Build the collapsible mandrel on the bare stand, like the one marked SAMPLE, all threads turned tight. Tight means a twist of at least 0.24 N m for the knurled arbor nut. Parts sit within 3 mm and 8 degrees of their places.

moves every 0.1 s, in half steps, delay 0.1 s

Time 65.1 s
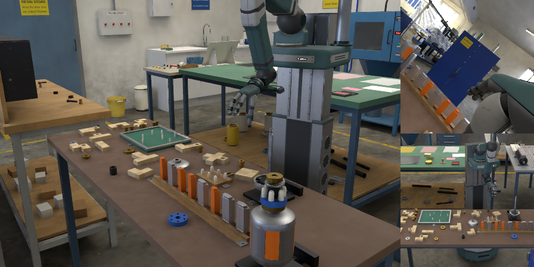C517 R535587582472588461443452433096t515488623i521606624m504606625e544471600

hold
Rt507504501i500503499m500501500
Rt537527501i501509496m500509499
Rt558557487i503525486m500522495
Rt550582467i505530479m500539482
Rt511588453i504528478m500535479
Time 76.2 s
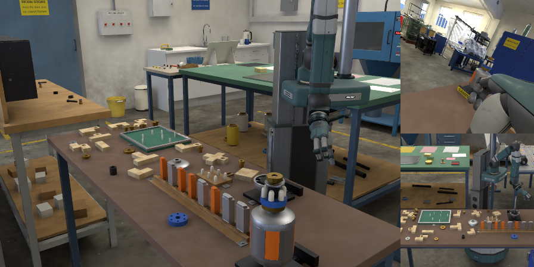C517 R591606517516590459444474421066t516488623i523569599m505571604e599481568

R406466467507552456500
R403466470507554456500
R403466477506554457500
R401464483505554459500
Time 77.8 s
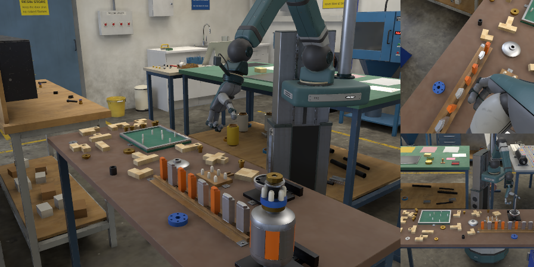C517 R513576522504567426454567558066t516488623i523569599m505571604e578470594

R421478569503564475500
R424482571505564476500
R422488575503566478500
R421492576504566481500
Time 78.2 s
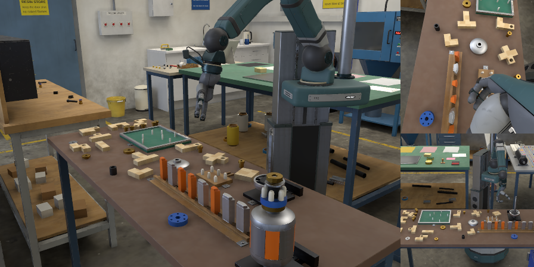C517 R496572537481570431499570572066t516488623i523569599m505571604e572471597

R419502582506564482500
R420512585504560483500
R425530581505552486500
R435546574504544488500
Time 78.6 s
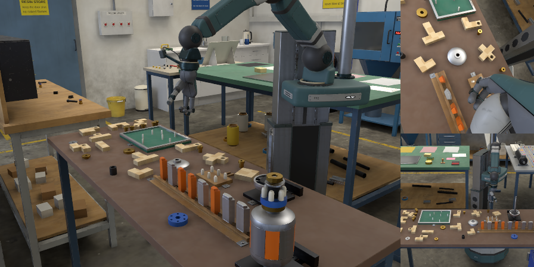C517 R478573555462576447540565565066t516488623i523569599m505571604e562477600

R448568559503534492500
R461582544501524496500
R477580525501514498500
R489568512500508500500
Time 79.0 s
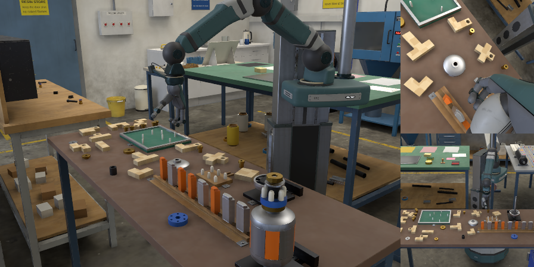C517 R468586566456579458557561556066t516488623i523569599m505571604e550488602

R497548505
R499532502500500500500
R500520500
R501514498
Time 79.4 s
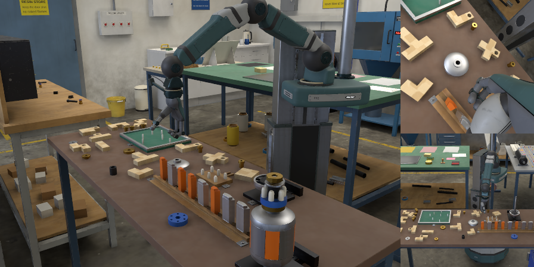C517 R466598568456580459559560554066t516488623i523569599m505571604e546494601

hold
hold
hold
Rt499518502
Rt498530504
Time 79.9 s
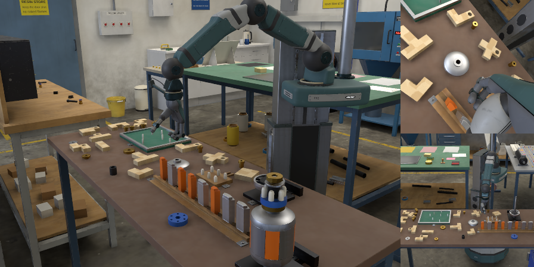C517 R467600568455580459559560554066t516488623i523569599m505571604e546495601

Rt498529503
Rt500527500
Rt501519498
hold
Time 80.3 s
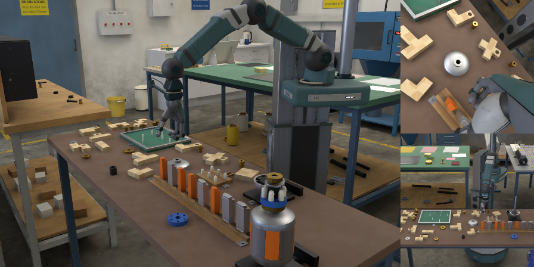C517 R467600568456580459559560554035t514520626i523569599m505571604e546495601

Rt501505499
hold
hold
R493520500
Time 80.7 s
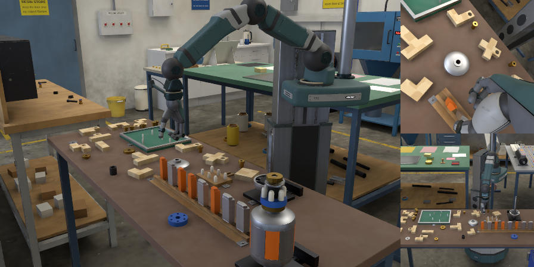C517 R467600568456580459559560554023t515531624i523569599m505571604e546495601

R487540498
R482554497
R483554496
R491544499
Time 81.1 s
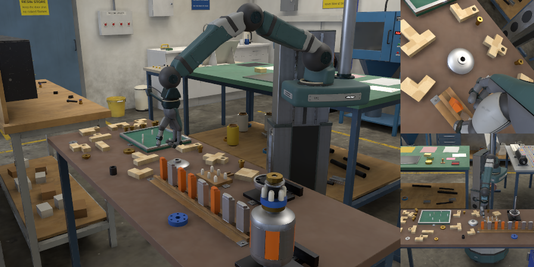C517 R464608568456580459559560554023t515531624i523569599m505571604e543501600

R497530500
R500520500
R500514500
hold
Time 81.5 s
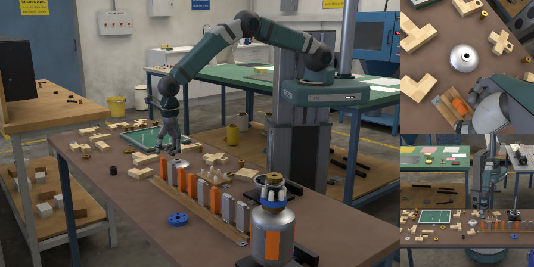C517 R463614567456580459559560554023t515531624i523569599m505571604e540506599

hold
hold
R500516500
R500530500
